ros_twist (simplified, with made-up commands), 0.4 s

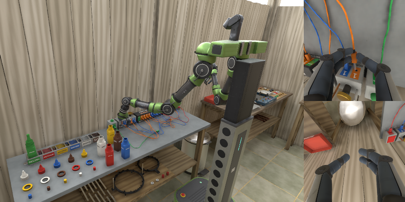R 484 -457 330, 42 -11 -90, 19 98 -3, 22, tips 0 -20 145, 12 19 147, -12 19 147. L 570 510 69, 6 -29 -96, 10 95 -28, 6, tips 0 12 143, 12 -11 146, -12 -12 146. Base. Camera -675 1283 902, 71 -60 -38, -63 -78 5

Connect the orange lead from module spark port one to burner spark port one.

right_twist: {linear: {x: 0.000, y: 0.001, z: 0.000}, angular: {x: 0.00, y: 0.00, z: 0.00}}
right_gripper: {position: 0.022}
right_thumb: {thumb_x: 0.000, thumb_y: 0.000, thumb_z: 0.000}
right_index: {index_x: 0.000, index_y: 0.000, index_z: 0.000}
right_middle: {middle_x: 0.000, middle_y: 0.000, middle_z: 0.000}
left_twist: {linear: {x: 0.021, y: 0.001, z: -0.037}, angular: {x: 0.00, y: 0.02, z: -0.01}}
left_gripper: {position: 0.000}
left_thumb: {thumb_x: 0.000, thumb_y: 0.001, thumb_z: 0.002}
left_index: {index_x: 0.000, index_y: -0.002, index_z: 0.002}
left_middle: {middle_x: 0.000, middle_y: -0.002, middle_z: 0.000}
cmd_vel: {linear: {x: 0.000, y: 0.000}, angular: {z: 0.000}}
